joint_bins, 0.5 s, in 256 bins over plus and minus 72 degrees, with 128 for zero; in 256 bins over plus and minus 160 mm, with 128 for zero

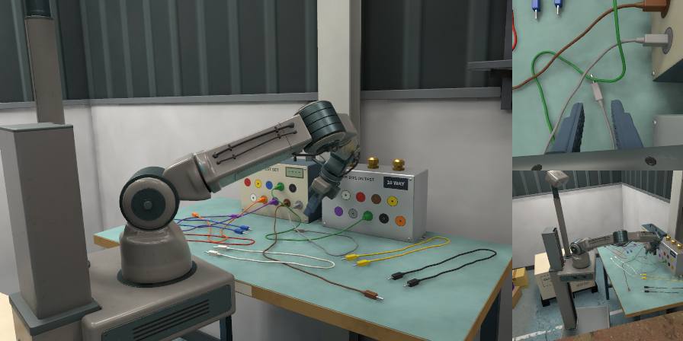R joints 33 68 64 78 -29 66 -87, 639 103 76, -16 48 -86, 95 32 0, 29. Torso joints 572. Base. Camera -335 -818 450, 63 76 -18, 77 -64 -4

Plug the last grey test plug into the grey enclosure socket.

126 131 126 128 127 126 127 60 128 128 128 128
